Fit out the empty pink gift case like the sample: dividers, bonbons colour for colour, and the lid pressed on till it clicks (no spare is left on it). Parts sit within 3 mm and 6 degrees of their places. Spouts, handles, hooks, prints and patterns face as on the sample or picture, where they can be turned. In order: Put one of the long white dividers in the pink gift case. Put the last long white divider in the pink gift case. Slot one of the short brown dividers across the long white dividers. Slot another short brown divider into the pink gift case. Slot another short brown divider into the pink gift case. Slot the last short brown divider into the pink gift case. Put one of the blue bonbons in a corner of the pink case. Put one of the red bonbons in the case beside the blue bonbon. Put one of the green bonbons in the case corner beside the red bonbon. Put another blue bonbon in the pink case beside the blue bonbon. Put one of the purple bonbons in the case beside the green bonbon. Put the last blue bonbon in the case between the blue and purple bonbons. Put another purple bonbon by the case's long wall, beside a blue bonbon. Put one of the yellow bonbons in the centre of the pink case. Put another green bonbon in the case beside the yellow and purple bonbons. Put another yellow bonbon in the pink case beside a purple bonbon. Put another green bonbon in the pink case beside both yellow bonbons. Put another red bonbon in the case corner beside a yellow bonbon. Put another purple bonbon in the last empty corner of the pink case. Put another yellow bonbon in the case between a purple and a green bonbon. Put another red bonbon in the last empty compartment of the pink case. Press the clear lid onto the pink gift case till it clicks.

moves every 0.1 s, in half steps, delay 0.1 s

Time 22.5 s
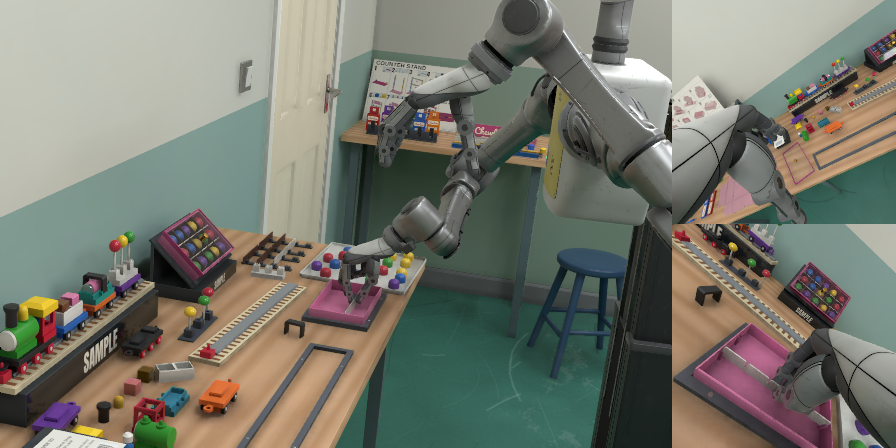C516 R526694763493600502402493519000t517543633i525556635m508555635r489547560e594633836 L540575589501600500599499488104t509510633i525388635m506387635r489387631e627581559

R503506500t500515494
R503504500t500515494
Rt500515494
Rt500515494
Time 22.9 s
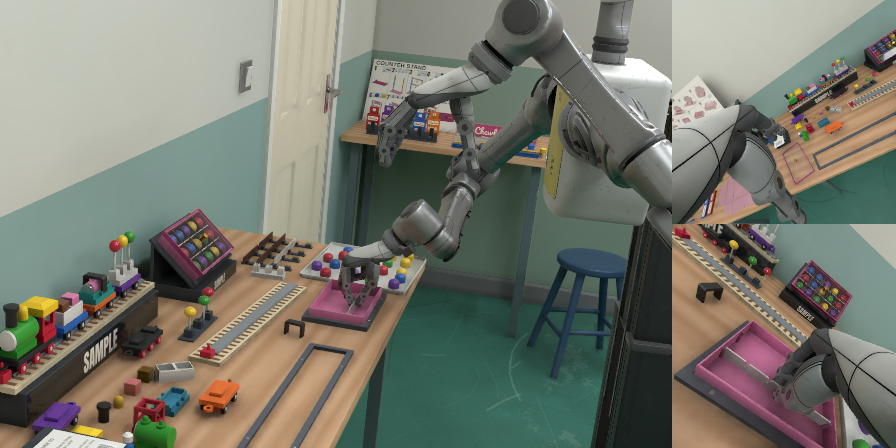C516 R526695762493600502402493519000t517543633i525556635m508555635r489547560e594633835 L540575589501600500599500488104t509510633i525388635m506387635r489387631e627581559

Rt500515494
Rt500512496i499494498m499495497
Rt500504499i500498499m500498499
Rt500499500i500501500m500501500
hold
Ri499501500m500501500
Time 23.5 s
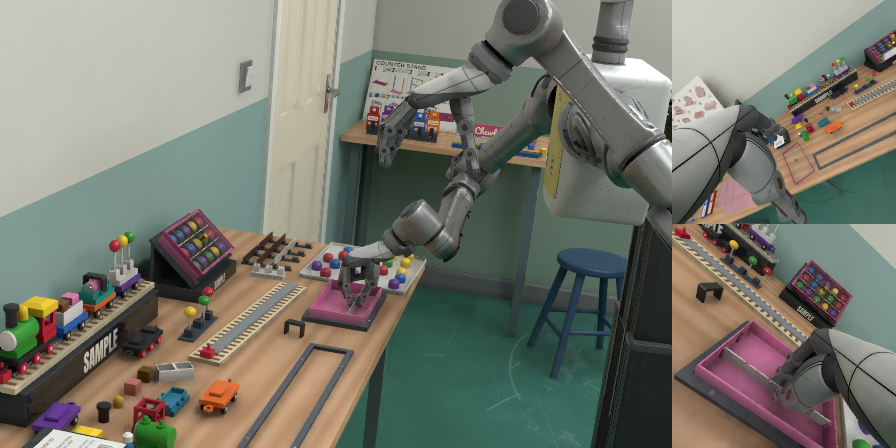C516 R526695762493600502402493519000t517541634i526557635m508557635r489547560e594633835 L540575589501600500599500488104t509510633i525388635m506387635r489387631e627581559

Rt500499500i500501500m500501500
Rt500497500i500503500m500503500
Rt499494500i500507500m500507500r500499503
Rm500508500r500497506
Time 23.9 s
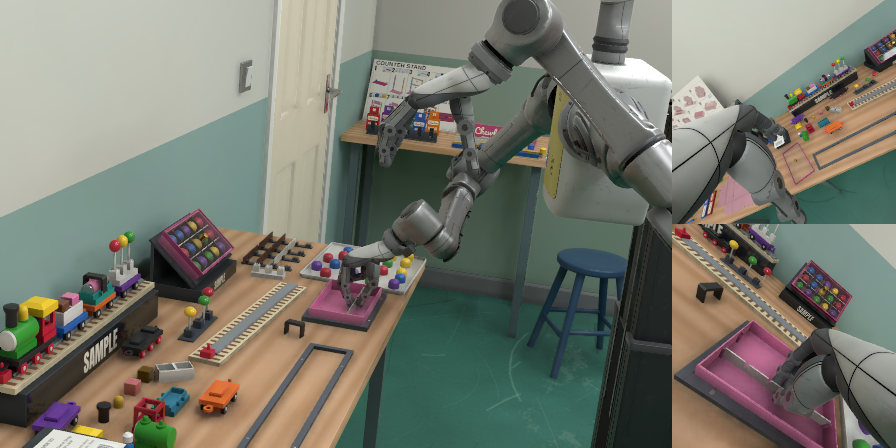C516 R526695762493600502402493519006t516538634i525560635m508560635r489547561e594633835 L540575589501600500599499488104t509510633i525388635m506387635r489387631e627581559

Rm499505500r500497507
R501496502i500502500m499502500r500498507e495494504
R501480502t500498500i500503500m499503500e492490506
R501462504t500499501r500500503e491484511
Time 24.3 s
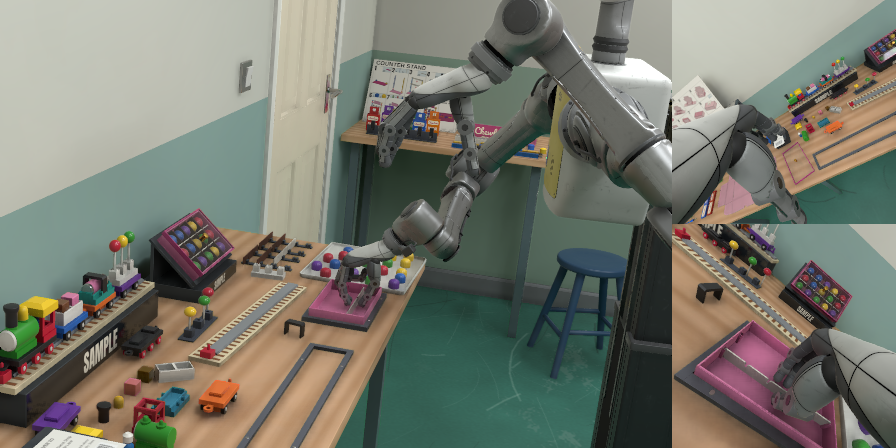C516 R526694762493600502402493519015t516534634i525565635m507566635r489543570e594632836 L540575589501600500599500488104t509510633i525388635m506387635r489387631e627581559

R498442510m500502500e487474519
R491432523r500500501e488464526
R477446551e497454539
R464468578500502500500e506446547
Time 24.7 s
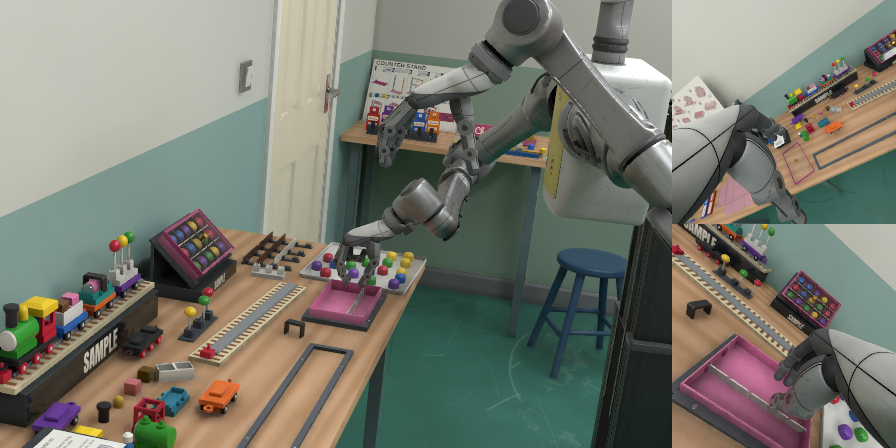C516 R523681768493600502402493519017t516534635i525567635m507568635r489543571e592625842 L540575588501600500599500488104t509510633i525388635m506387635r489387631e627581559

R457486592e515444548
R454494597e518446543
R455498596e517452535
R454498594498502501500e513456531
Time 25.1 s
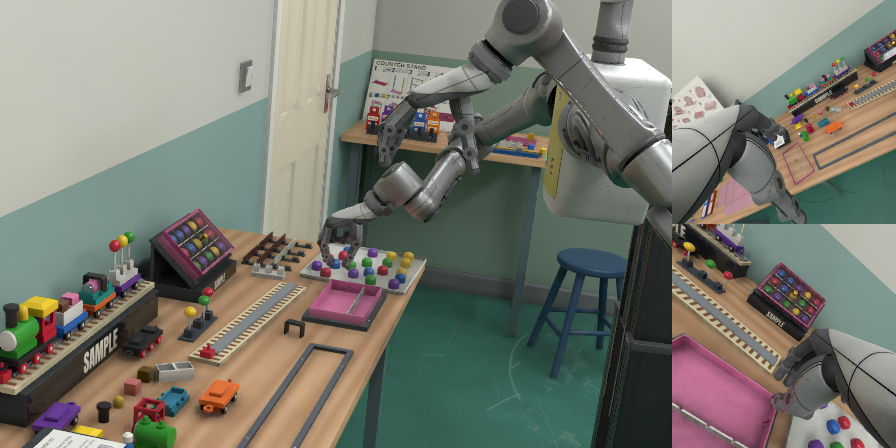C516 R513680788493600501402493520017t516534635i525567635m507568635r489543571e595613851 L540575589500600500599500488104t509510633i525388635m506387635r489387631e627581559

R454498597
R455498596
R455498596
R454498597500502500500
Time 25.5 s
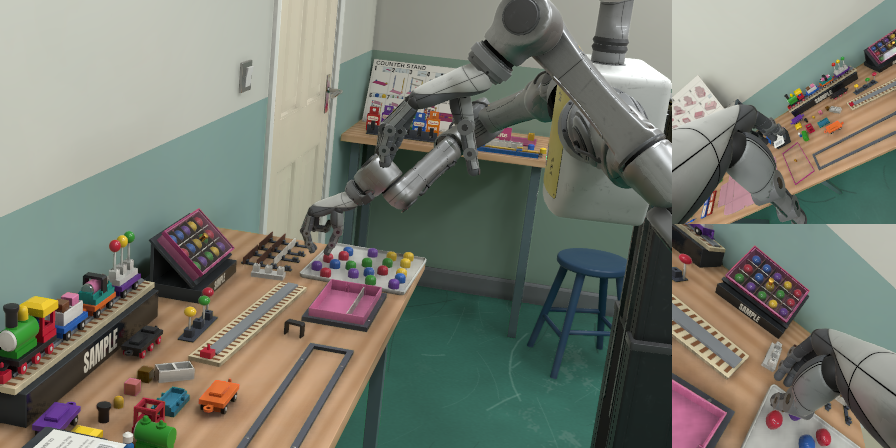C516 R502680809493600501402493521017t516534635i525567635m507568635r489543571e597605856 L540575589501600500599500488104t509510633i525388635m506387635r489387631e627581559

R455498596e492470509
R455498596e490472506
R454498594e486480502
R456500593501502502500e482486497
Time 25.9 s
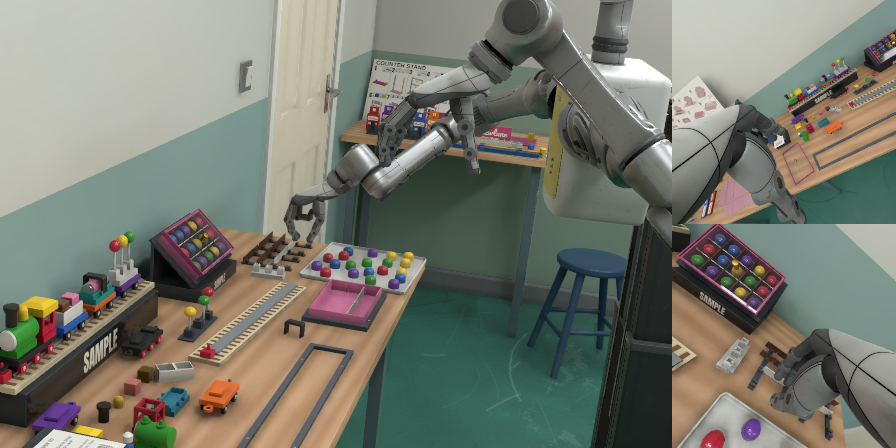C516 R491680830494600501402494521017t516534635i525567635m507568635r489543571e595599857 L540575589500600500599500488104t509510633i525388635m506387635r489387631e627581559

R459508587e478494493
R464518575
R479528547
R491530521
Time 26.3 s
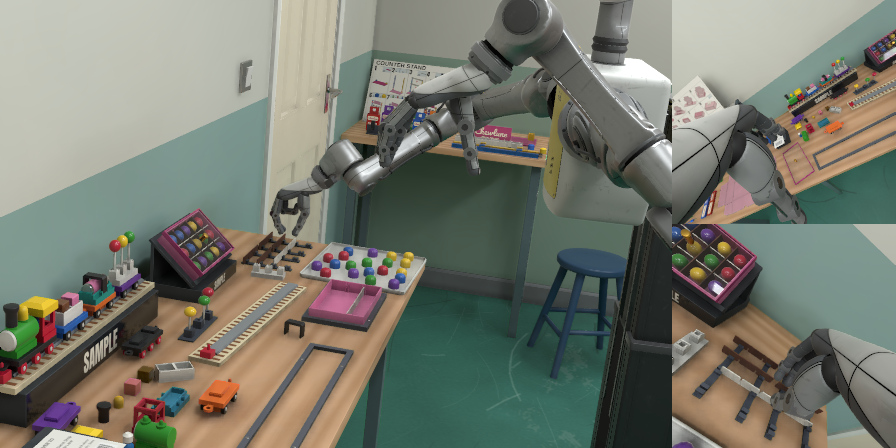C516 R483684845494600501403494522017t516534635i525567635m507568635r489543571e591599855 L540575589500600500599500488104t509510633i525388635m506387635r489387631e627581559

R500520506
R502506499
hold
hold
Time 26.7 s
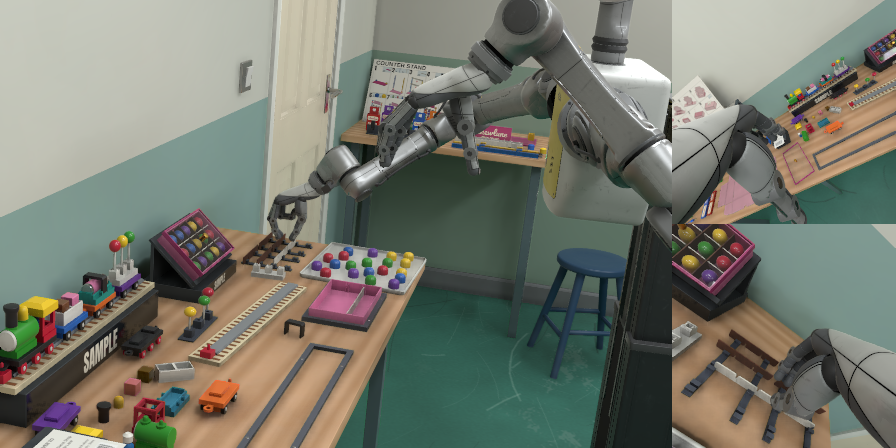C516 R482686846493600501403493522017t516534635i525567635m507568635r489543571e590601854 L541575589500600500599500488104t509510633i525388635m506387635r489387631e627581559

R503510497
R503522497500502500500
R504528499
R504528499
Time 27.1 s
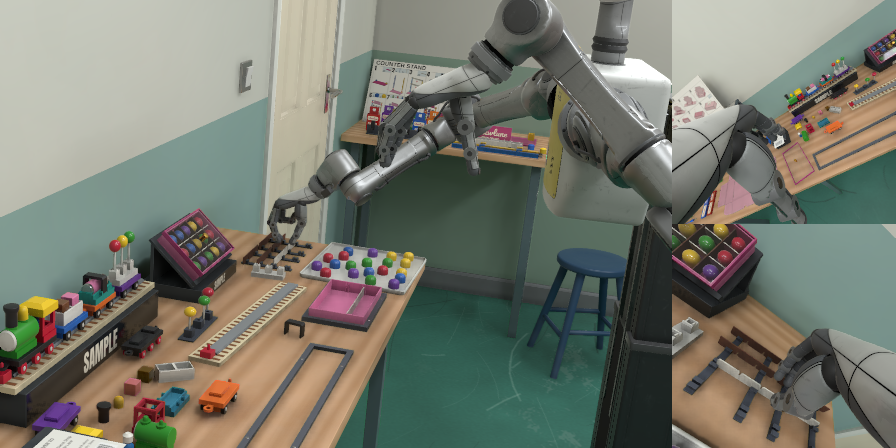C516 R483691846494600501403494523017t516534635i525567635m507568635r489543571e590605853 L540575589501600500599499488104t509510633i525388635m506387635r489387631e627581559

R503524500
R503520500
R502512499
hold
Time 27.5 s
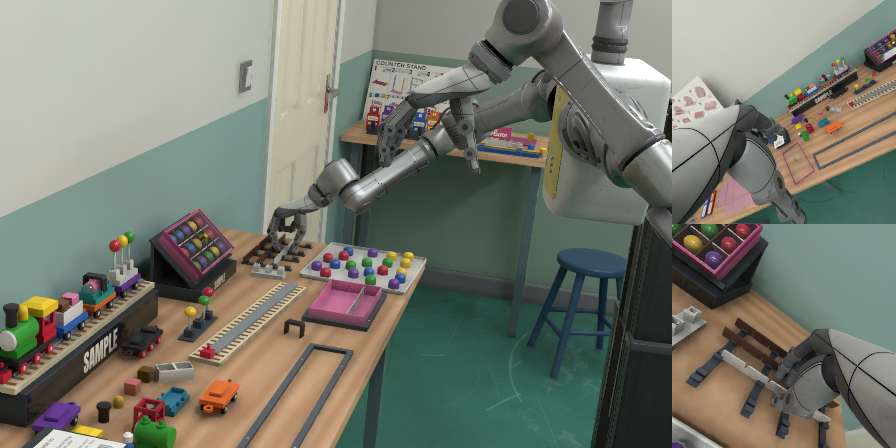C516 R483695845494600501403493523017t516534635i525567635m507568635r489543571e590608851 L540575589501600500599500488104t509510633i525388635m506387635r489387631e627581559

hold
R503498500t501503500i500498500m500498500
Rt501506500i500495500m500495500
Rt501506500i500495500
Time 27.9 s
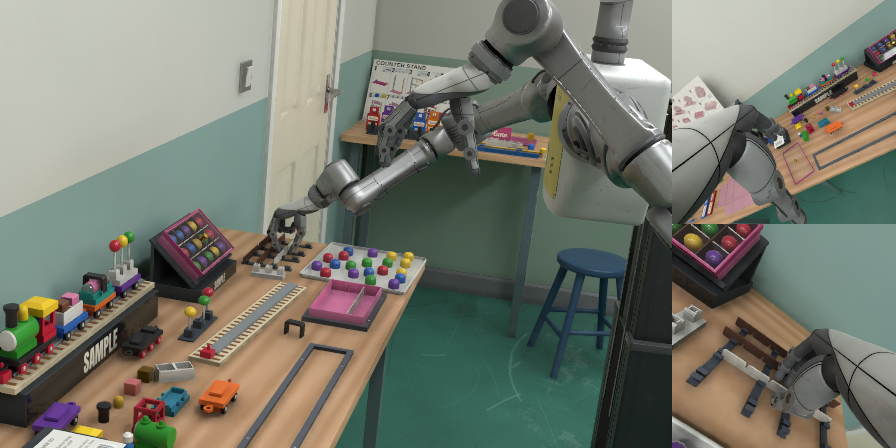C516 R483695845494600501403493523013t516536635i525565636m507565635r489543571e590608851 L540575589501600500599500488104t509510633i525388635m506387635r489387631e627581559

Rt501506500i500495500m500495500
Rt501505500i500495500m500495500
Rt501505500i500494500m500495500
R503496500t501504500i500494500m500495500
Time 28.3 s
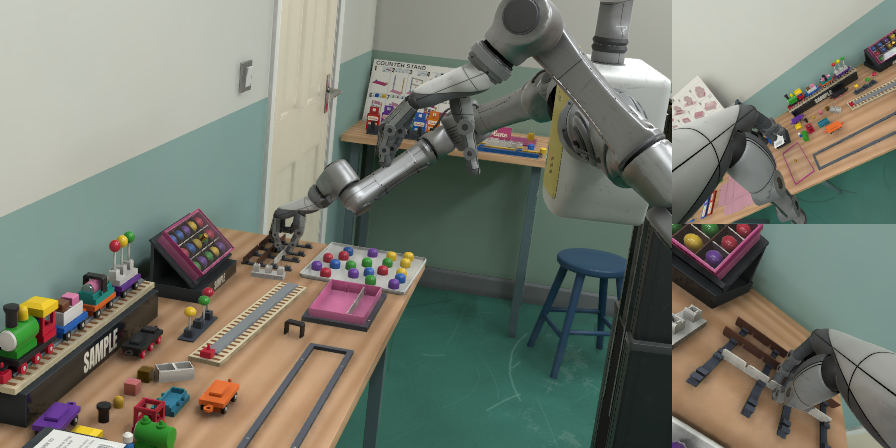C516 R483695845493600501403493523000t517543635i526559636m507559636r489543571e590608851 L540575589501600500599499488104t509510633i525388635m506387635r489387631e627581559

R503484500t500504498i500498499m500499499
R501468502t501511496i499496498m500497498r500500498
R501448502t502517493i498494496m499494496r500500497
R503434495t502517493i498493496m499493496r500500497e500450521
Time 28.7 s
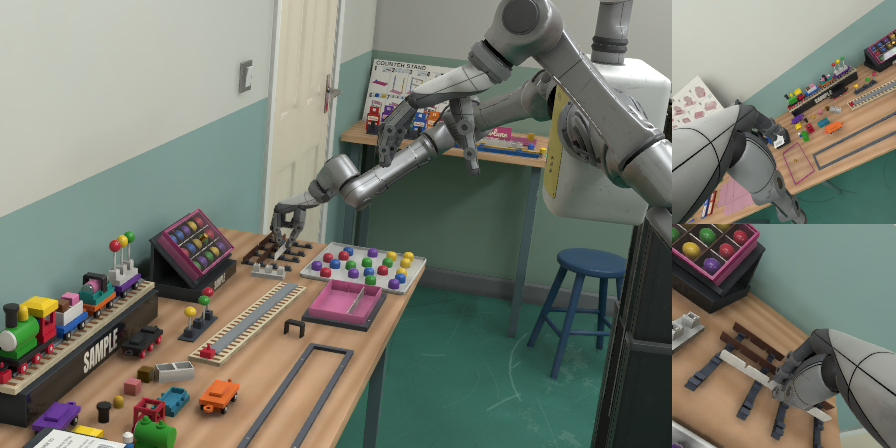C516 R483689845493600501403493523000t518544634i526558635m507558635r489543569e591604854 L540575589501600500599499488104t509510633i525388635m506387635r489387631e627581559

R510430478t502516494i498492497m499492496r500500497
R521436456t501515494i498491497r500500497
R530458433t501515495r500500497
R537484414t501515494r500501497
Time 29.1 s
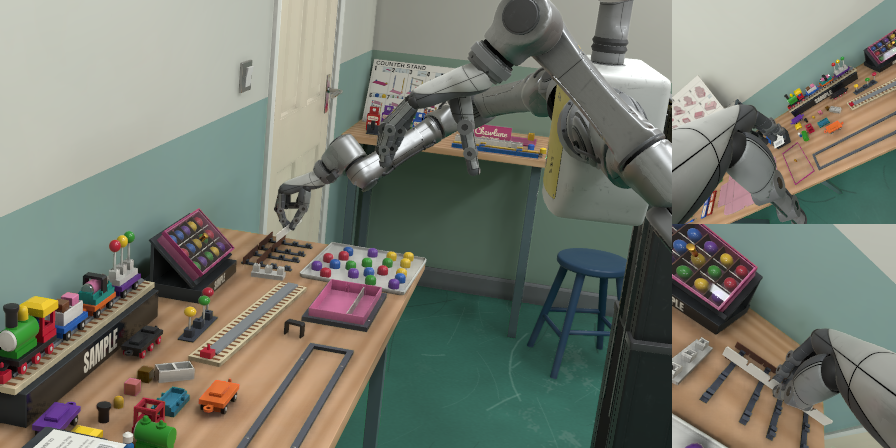C516 R487676836493600502403493523000t518545634i526558635m506558635r489543566e593596858 L540575589501600500599499488104t509510633i525388635m506387635r489387631e627581559

R539498404t501516494r500501497
R539500404t501516494m500493497r500501497e495518491
R539500404t501516494r500501497
R542500404t501516494
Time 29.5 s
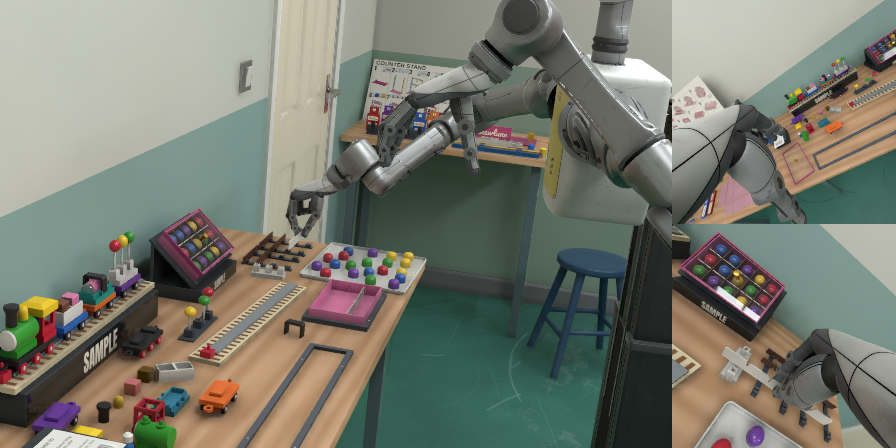C516 R495676815493600502403493523000t518545634i526558635m507558635r489545562e594601857 L540575589501600500599499488104t509510633i525388635m506387635r489387631e627581559

R540500405t501516494r500501499
R539498404t501516494r500502499e479530478
R540500405t501516494e475530474
R540500405t501516494
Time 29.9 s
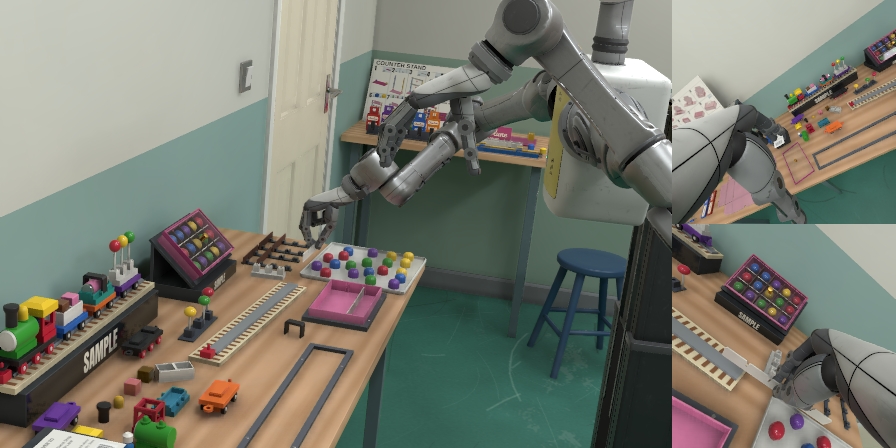C516 R504676794493600502403493523000t518545634i526558635m507558635r489547560e591608852 L540575589501600500599499488104t509510633i525388635m506387635r489387631e627581559

R540500405t501516494
R540500405t501516494
R539502407t501516494e467542455
R537510414t501516494
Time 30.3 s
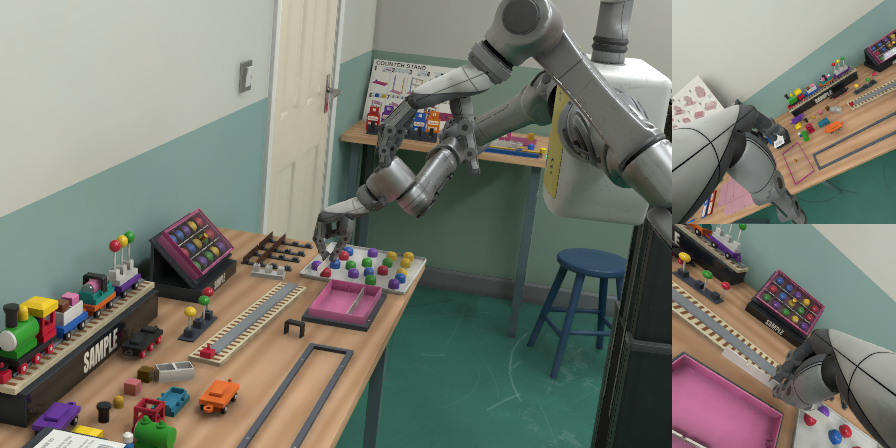C516 R513676773493600501403493523000t518545634i526558635m507558635r489547560e586618843 L540575589501600500599499488104t509510633i525388635m506387635r489387631e627581559

R526528438t501516494
R517544464t501516494
R508546485t501516494
R503536497t501515494
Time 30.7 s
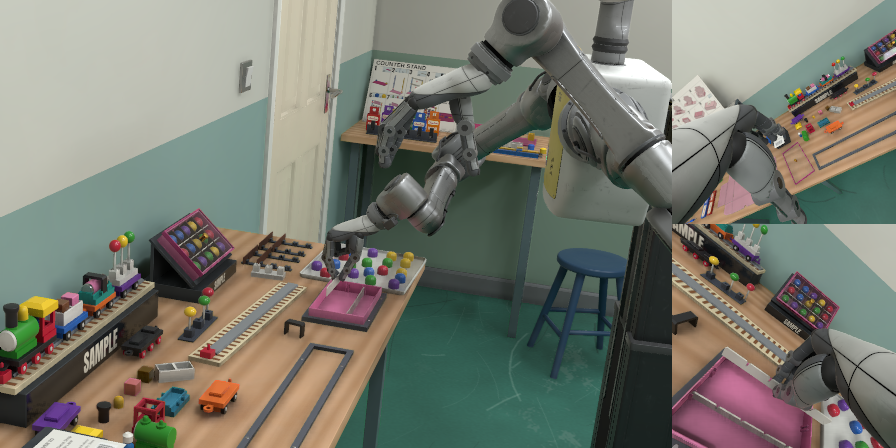C516 R517684764494600502403493523000t518545634i526558635m507558635r489547560e585626836 L540575589501600500599499488104t509510633i525388635m506387635r489387631e627581559

R503520503t500515494e499502496
Rt500515494
R501498502500500500500t500516494
Rt500516494
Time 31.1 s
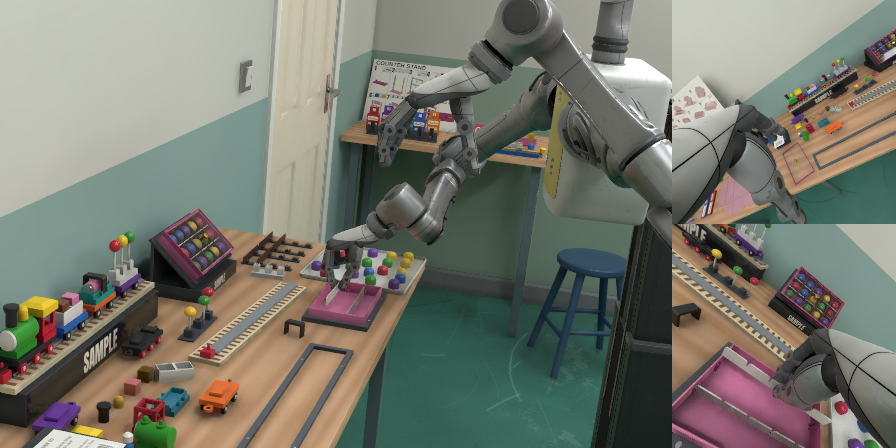C516 R517687764494600502403493523000t518545634i526558635m507558635r489547560e585626836 L540575589501600500599500488104t509510633i525388635m506387635r489387631e627581559

Rt500515494
R504502505503496500500t500515494
R507506505506492500500t500515494
R505508503t500515494
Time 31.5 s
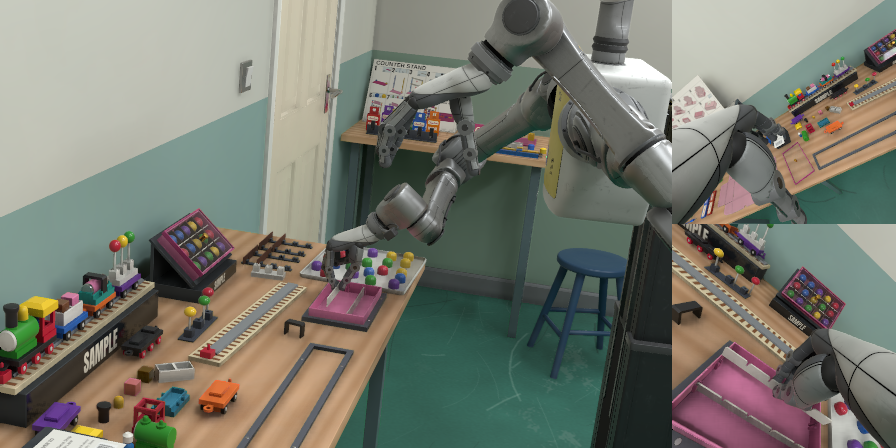C516 R517688764494600504402493520000t518545634i526558635m507558635r489547560e585626836 L540575589501600500599499488104t509510633i525388635m506387635r489387631e627581559

R503506503501498502500t500515494
R503504500t500515494
R502504499t500516494
R502504499t500515494
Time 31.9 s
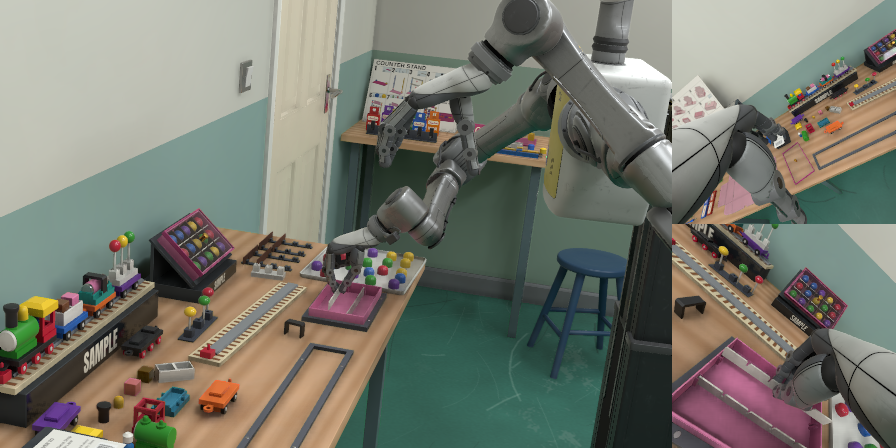C516 R517689764493600504402492519000t518545634i526558635m507558635r489547560e586627836 L540575589501600500599500488104t509510633i525388635m506387635r489387631e627581559

R501504502496500501500t500515494
R503506503t500515494
R503508503t500515494
R501510502498500501500t500515494
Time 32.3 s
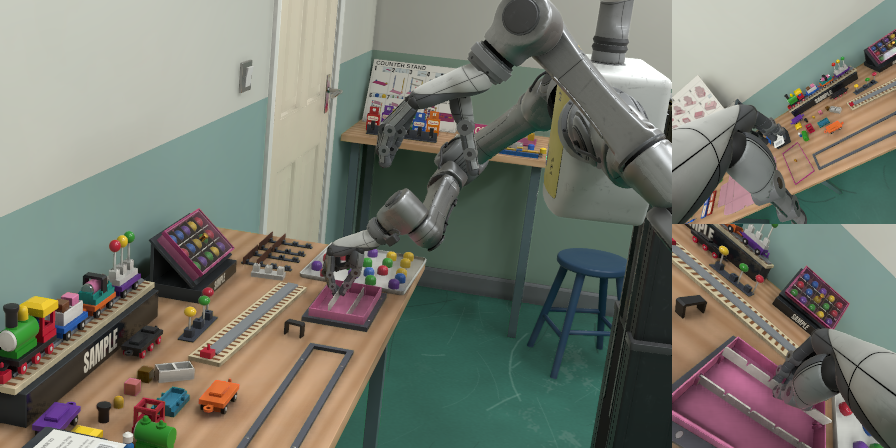C516 R517691764493600502402492519000t518545634i526558635m507558635r489547560e587627836 L540575589501600500599500488104t509510633i525388635m506387635r489387631e627581559

R501510502t500515494
R503510503t500515494
R503510503t500515494
R501510502t500515494
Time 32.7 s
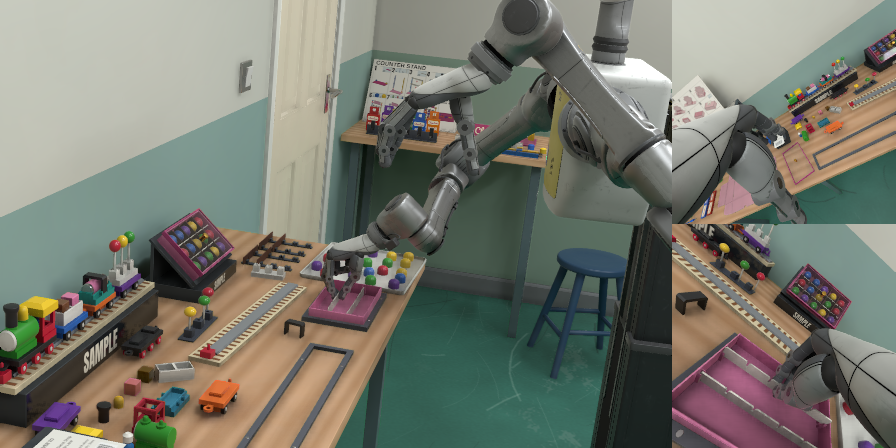C516 R517693764492600502402492519000t518545634i526558635m507558635r489547560e588629836 L540575589501600500599499488104t509510633i525388635m506387635r489387631e627581559

R501510502t500515494
R503508500t500515494
R503504500t500515494
Rt500515494
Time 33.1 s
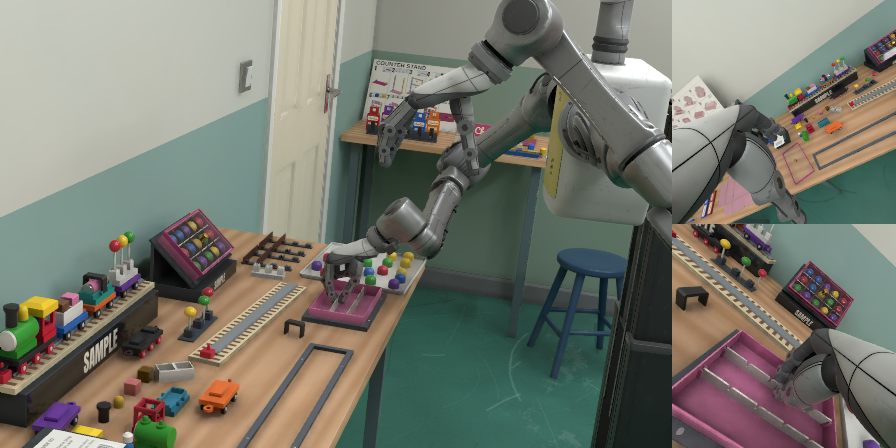C516 R517695764492600502402492519000t518545634i526558635m507558635r489547560e588629835 L540575589501600500599499488104t509510633i525388635m506387635r489387631e627581559

R501500502t500515494
Rt500515494
Rt500513495i498492497m499494497
Rt500505498i499497499m500497499
Rt500499500i500501500m501500500
Rm500501500
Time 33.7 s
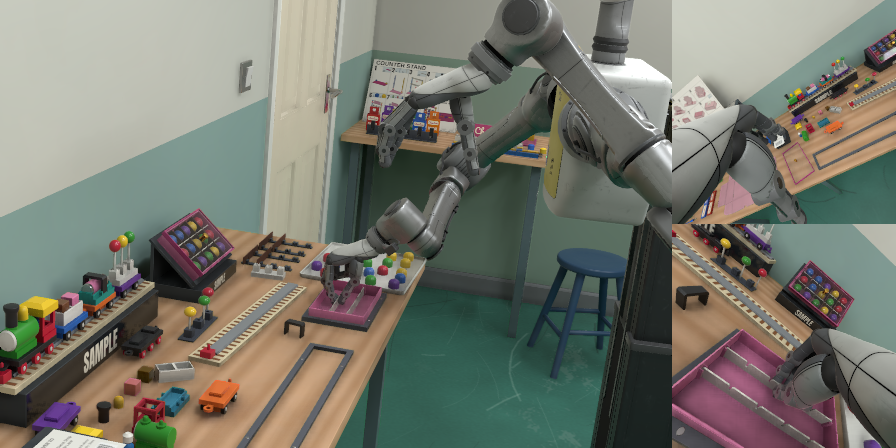C516 R517695764492600502402492519000t517544634i526558635m507558635r489547560e588630835 L540575589501600500599499488104t509510633i525388635m506387635r489387631e627581559

Ri500501500m500501500
Rt500500499i500501500m500501500
Rt500498500i500502500m500503500
Rt499494500i500505500m500506500r500499502
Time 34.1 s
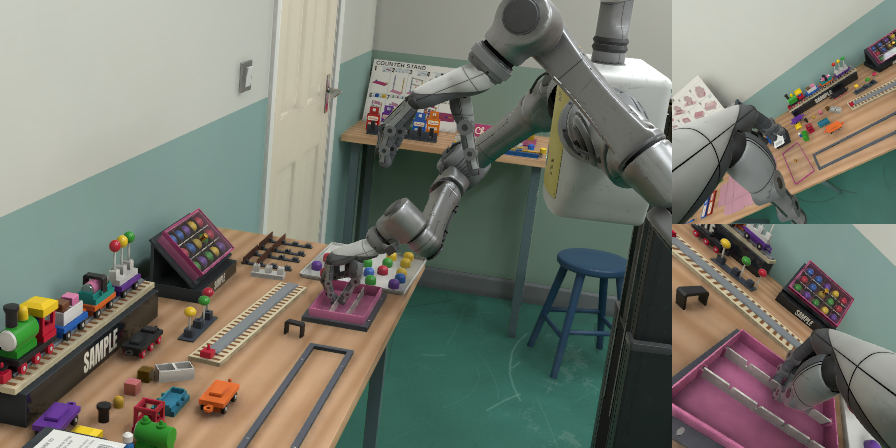C516 R517695764492600502402492519001t517543634i526560636m507559635r489547560e588630835 L540575589501600500599499488104t509510633i525388635m506387635r489387631e627581559

Rt499494500i500505500r500498505
Rr500499505
R503498503t500499500i500501500r500499506
R503484503t499497501i500503500m500503500r500499506
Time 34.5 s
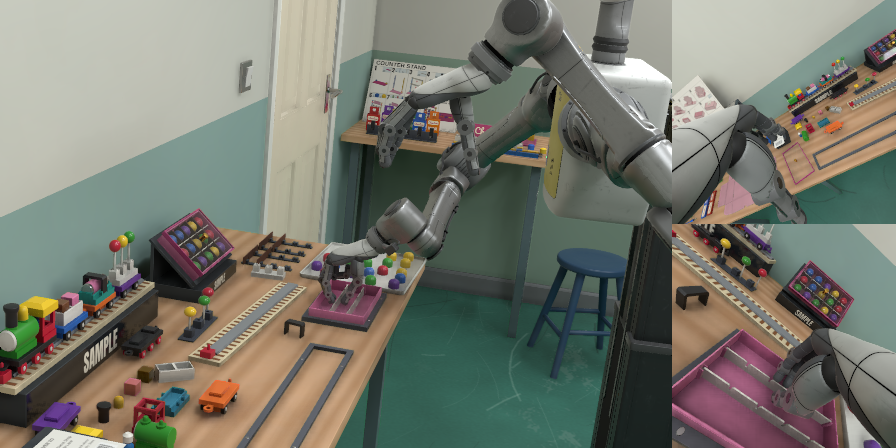C516 R517695764492600502402492519012t516537634i526565636m507565635r489546565e588629835 L540575589501600500599499488104t509510633i525388635m506387635r489387631e627581559

R501466502e488484508
R499444508r500499503e485470516
R494430521t500499500e488460526
R483440548500502500500e497452537
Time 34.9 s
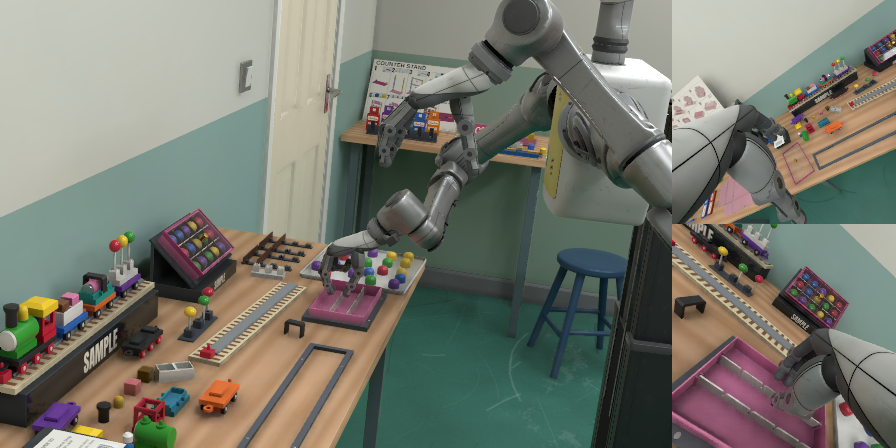C516 R517686765492600502402492519017t516534635i526568635m507568635r489544571e586624839 L540575589501600500599499488104t509510633i525388635m506387635r489387631e627581559

R474464577
R467482594
R465494601499500498500
R465498604e522452539
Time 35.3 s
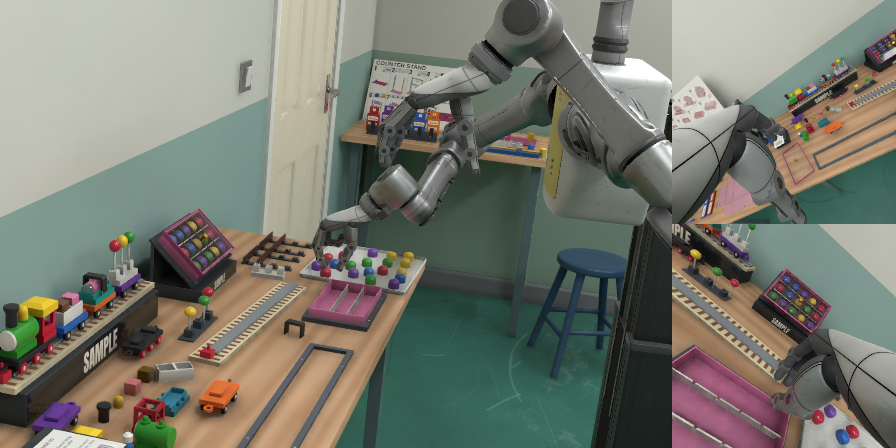C516 R510680782493600502402493520018t516534635i526568635m507568635r489544571e590613849 L540575589501600500599500488104t509510633i525388635m506387635r489387631e627581559

R465500601e517454533
R465498601e515458527
R465498601500502500500
R465498601
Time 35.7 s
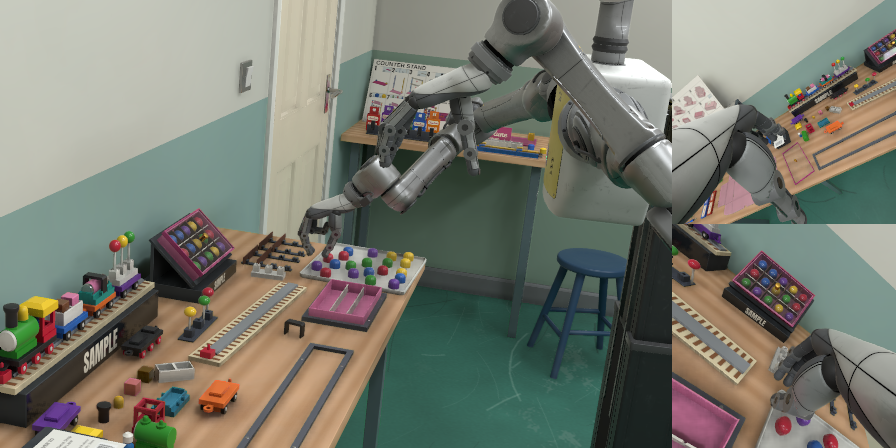C516 R501680804494600501402493521018t516534635i526568636m507568635r489544571e594603855 L540575589500600500599500488104t509510633i525388635m506387635r489387631e627581559

R465498601
R465498601
R465498598e495474507
R465498601e487476503
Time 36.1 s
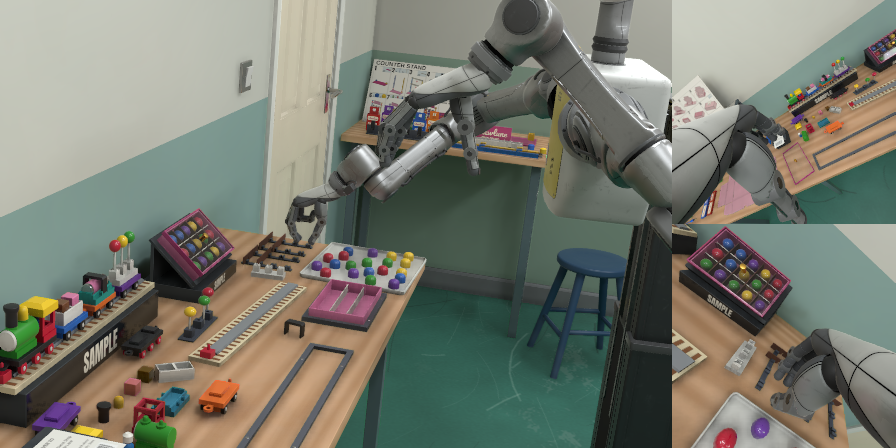C516 R493680826494600501402494521018t516534635i526568636m507568635r489544571e595598858 L540575589500600500599500488104t509510633i525388635m506387635r489387631e627581559

R463496602501502502500e484480500
R466500599
R465498598
R467506594500502500500
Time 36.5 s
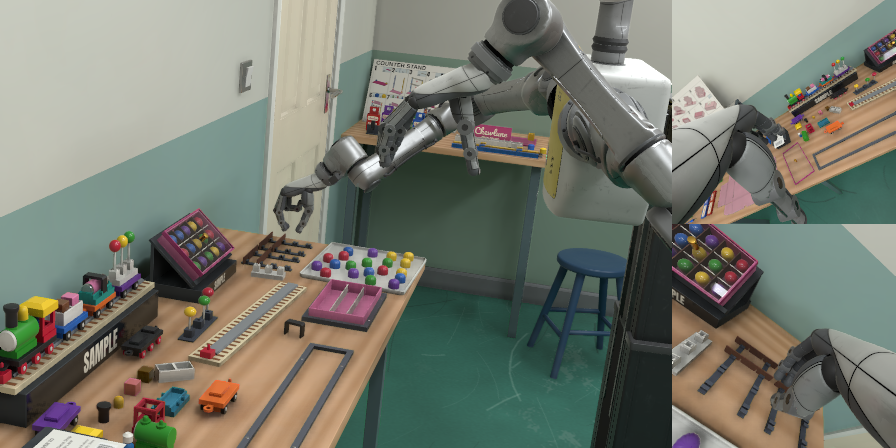C516 R484680848494600501403494522018t516534635i526568636m507568635r489544571e591594857 L540575589500600500599500488104t509510633i525388635m506387635r489387631e627581559

R469516584
R480526557
R492532525
R501524507
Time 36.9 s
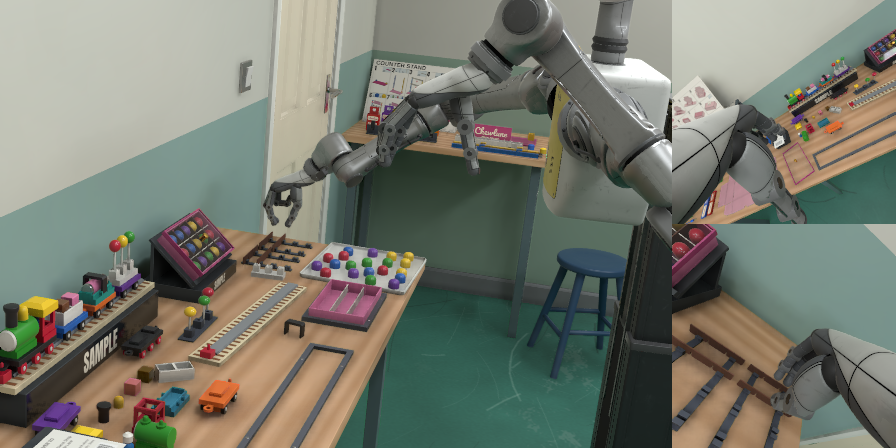C516 R478684863494600501403494522018t516534635i526568636m507568635r489544571e584595853 L540575589501600500599500488104t509510633i525388635m506387635r489387631e627581559

hold
hold
hold
hold
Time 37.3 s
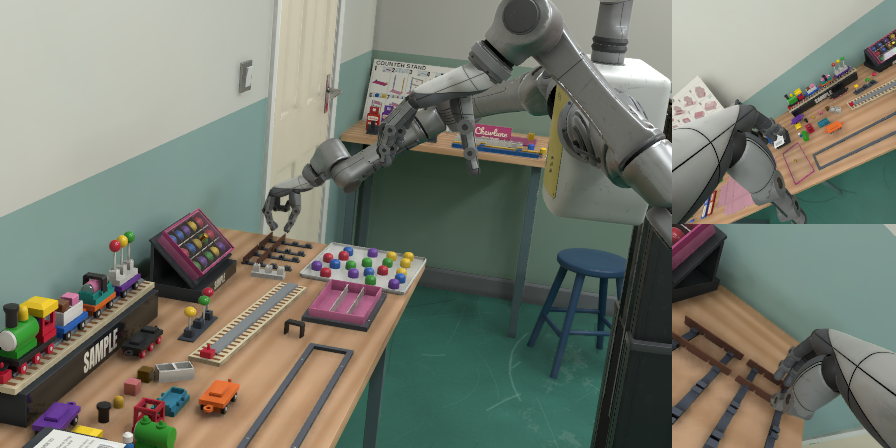C516 R478686863494600501403494523018t516534635i526568636m507568635r489544571e584597853 L541575589500600500599500488104t509510633i525388635m506387635r489387631e627581559

hold
R502510499
R500522497
R500528497
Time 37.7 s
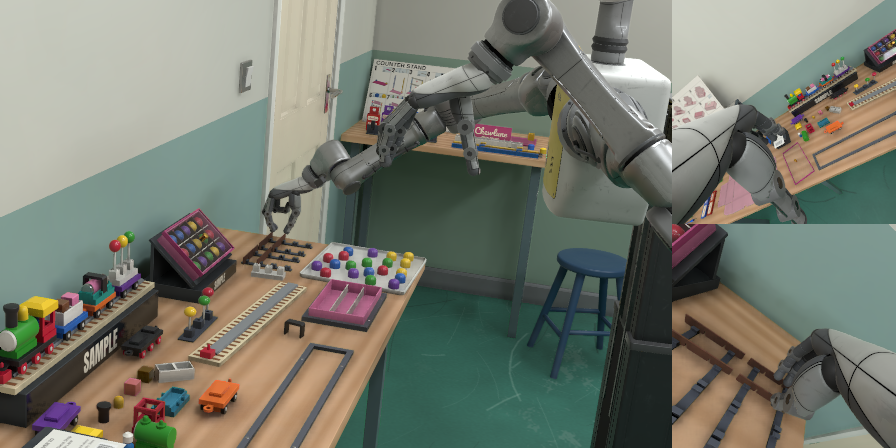C516 R478689863494600501403494523018t516534635i526568636m507568635r489544571e583599852 L540575589501600500599500488104t509510633i525388635m506387635r489387631e627581559

R502528499
R502526499
R503520500
R503510500
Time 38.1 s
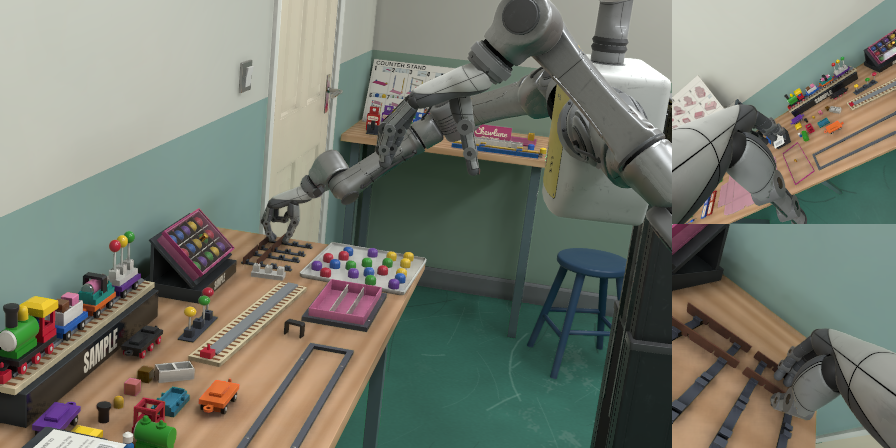C516 R477695863494600501403494522018t516534635i526568636m507568635r489544571e582603849 L540575589501600500599499488104t509510633i525388635m506387635r489387631e627581559

hold
R502502499500498500500
R502502499t500503500i500498500m499499500
R503502500500500500500t501506500i500495500m500496500
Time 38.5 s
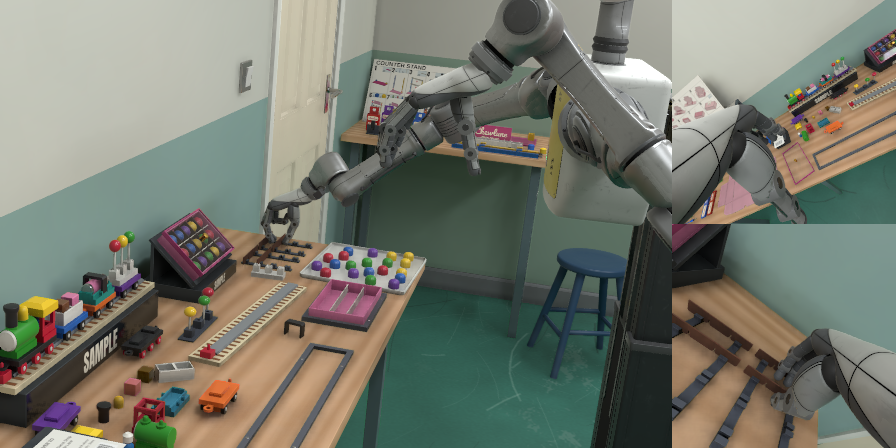C516 R477695863494600502403493522017t516534635i526567636m507567635r489544571e582603849 L541575589500600500599500488104t509510633i525388635m506387635r489387631e627581559

Rt501506500i500495500
Rt501506500i500494500m500496501
R502496499t501505500i500494500m500496500
Rt501505500i500494500m500495500
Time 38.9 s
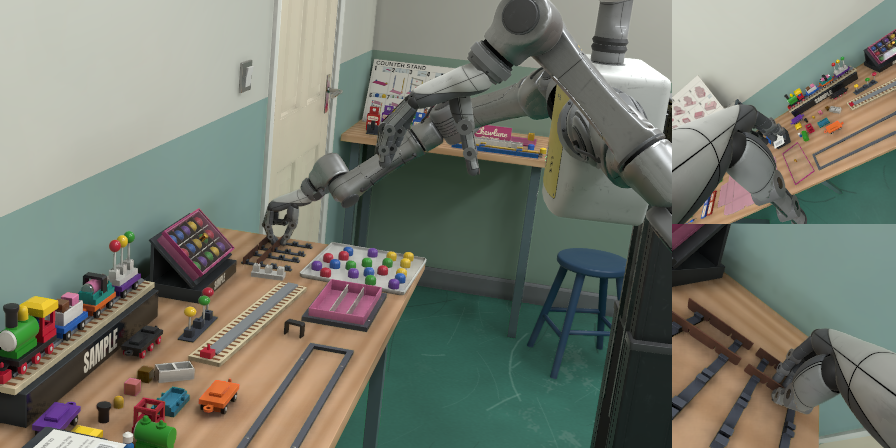C516 R477696863494600502403494522003t517542635i526560636m507562636r489544571e582604849 L540575589501600500599499488104t509510633i525388635m506387635r489387631e627581559

R503494500t501504500i500494500m500494500
R503484500t500500499i500498499m500495500
R502468499t501505498i499496498m500499499
R502448499t502513495i498495497m499498497r500500498e503456519
